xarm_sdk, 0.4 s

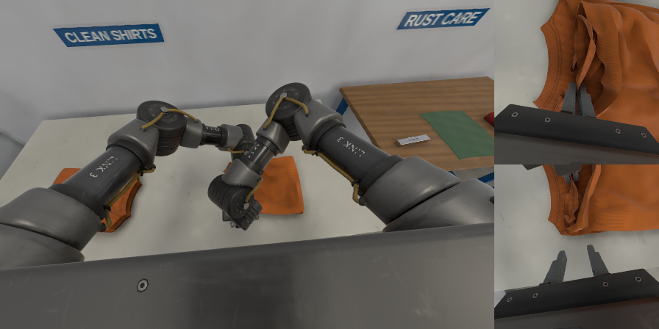R 305 11 94, 24 10 -97, -2 -99 -10, 40. L 463 -5 29, 1 7 -100, -2 -100 -7, 6. Base. Head -5 58. Camera 119 -6 735, 53 -5 -85, -9 -100 0
right.set_servo_cartesian([304.6, 10.7, 94.4, -173.9, -13.8, -2.3])
right.set_gripper_position(308)
left.set_servo_cartesian([462.5, -4.8, 28.7, -175.9, -0.3, -1.1])
left.set_gripper_position(48)
base.move(0.0, 0.0, 0.0)
head.move(-5.0, 58.0)

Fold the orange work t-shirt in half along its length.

left.set_servo_cartesian([462.0, -4.1, 29.9, -176.4, -0.3, -1.1])
left.set_gripper_position(10)
